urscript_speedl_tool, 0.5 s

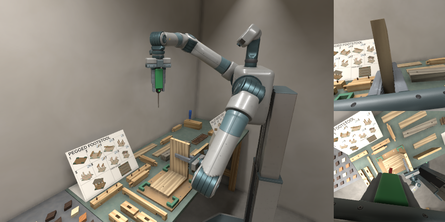R -45 206 1034, 0 100 0, 95 0 31, 42. L 77 650 1098, -79 1 61, 61 -1 79, 18. Base. Camera 823, 0 31 95, 100 -1 0

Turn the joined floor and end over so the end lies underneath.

speedl(in_tool([0.000, 0.000, 0.000, 0.00, 0.00, 0.00]), a=5) # right
rq_move(192) # right
speedl(in_tool([-0.012, 0.000, 0.000, 0.00, 0.00, 0.00]), a=5) # left
rq_move(255) # left
set_base([0.000, 0.000, 0.000])
